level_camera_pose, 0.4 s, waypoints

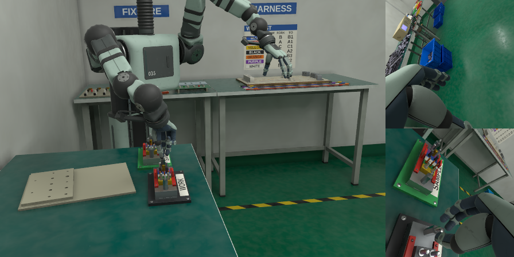R -93 338 941, 0 100 0, 33 0 95, 12, tips 11 28 104, 20 55 105, 5 51 104, -9 34 52. L 311 181 1355, 0 100 0, -66 0 75, 81, tips 13 10 103, 18 -89 104, 3 -89 105, -11 -90 102. Base. Camera 416, -1 27 96, 100 3 0
R477585485500600500533500595012t500500500i500500500m500500500r500500500 L578545589500600500434500575081t500500500i500500500m500500500r500500500 B500500500

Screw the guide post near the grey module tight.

R477588485500600499443500582014t501499500i500498500m500502501r500500503
